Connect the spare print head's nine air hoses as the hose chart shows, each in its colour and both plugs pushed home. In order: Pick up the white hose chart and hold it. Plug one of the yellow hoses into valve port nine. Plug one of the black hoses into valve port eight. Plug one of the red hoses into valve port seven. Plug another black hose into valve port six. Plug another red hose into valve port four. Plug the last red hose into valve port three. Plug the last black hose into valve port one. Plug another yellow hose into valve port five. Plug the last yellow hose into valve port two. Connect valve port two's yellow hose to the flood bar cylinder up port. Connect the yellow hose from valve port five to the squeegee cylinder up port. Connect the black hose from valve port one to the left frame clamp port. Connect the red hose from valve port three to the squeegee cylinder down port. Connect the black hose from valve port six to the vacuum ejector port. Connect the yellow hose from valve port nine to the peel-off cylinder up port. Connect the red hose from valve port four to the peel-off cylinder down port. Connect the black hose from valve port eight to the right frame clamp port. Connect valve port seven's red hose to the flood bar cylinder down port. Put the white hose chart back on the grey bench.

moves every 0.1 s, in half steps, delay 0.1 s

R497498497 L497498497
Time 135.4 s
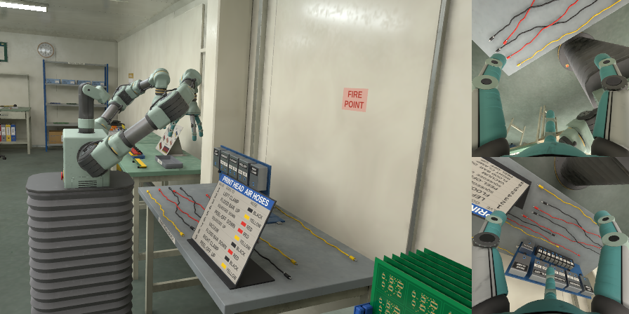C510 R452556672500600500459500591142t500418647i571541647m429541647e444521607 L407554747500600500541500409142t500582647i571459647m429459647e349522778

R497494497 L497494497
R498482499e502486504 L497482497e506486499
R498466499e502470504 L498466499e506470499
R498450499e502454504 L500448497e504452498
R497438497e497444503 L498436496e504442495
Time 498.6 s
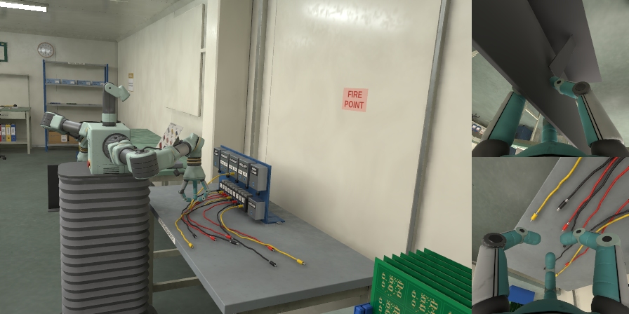C510 R465622637506599489584501554034t500475633i522513633m478513632e423574585 L264650859488597523542525413000t500507646i505494646m496494645e247562787

R495546447502516501500
R497524472500508500500
hold
hold
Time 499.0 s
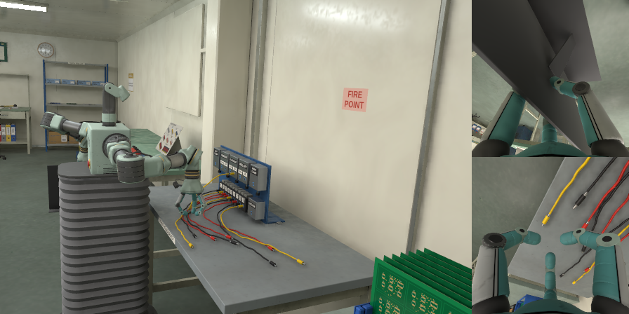C510 R464631627504599489590501544034t500475633i522513633m478513632e415576581 L264650859488597523542525413000t500507646i505494646m496494645e247562787

R501500498
hold
hold
hold
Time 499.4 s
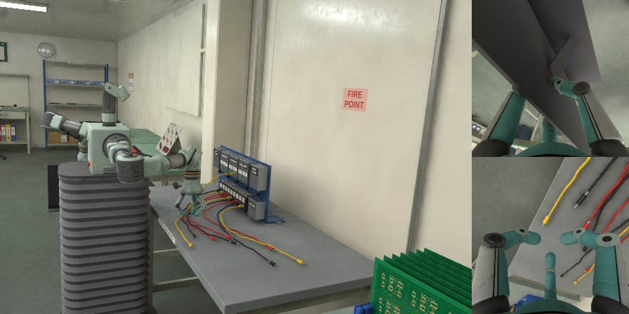C510 R464631627505599489590501543034t500475633i522513633m478513632e414576581 L264650859488597523542525413000t500507646i505494646m496494645e247562787

hold
R503500499
hold
hold
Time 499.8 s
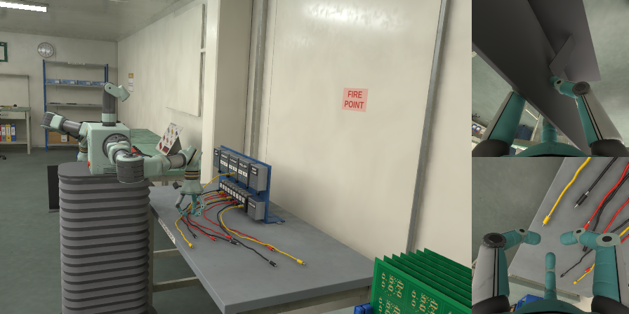C510 R464631627505599489590501544034t500475633i522513633m478513632e414576581 L264650859488597523542525413000t500507646i505494646m496494645e247562787

hold
R501520498
R500542500501502498500
R499572502
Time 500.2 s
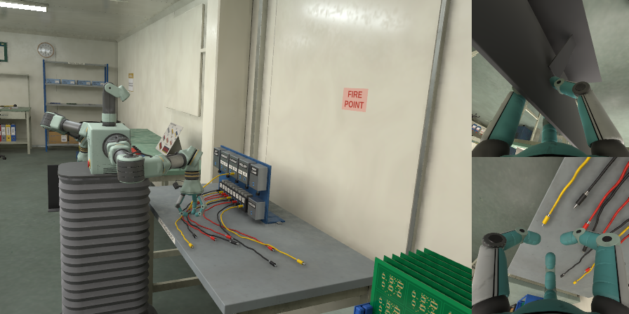C510 R464632627505599489590501543034t500475633i522513633m478513632e415576581 L264650859488597523542525413000t500507646i505494646m496494645e247562787

R498594504
R500608504
R501610503503502499500
R500594500
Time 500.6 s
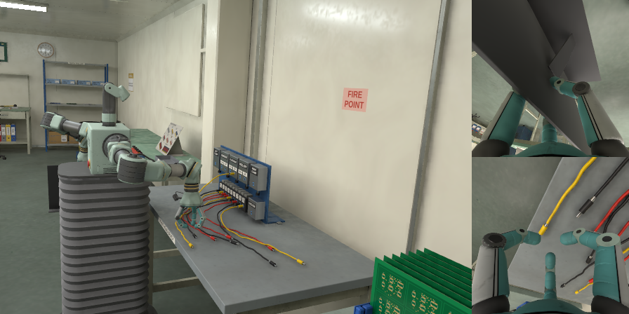C510 R464647628505599489590500543034t500475633i522513633m478513632e416577582 L264650859488597523542525413000t500507646i505494646m496494645e247562787

R498574499
R499554497
R499538497
R501524498
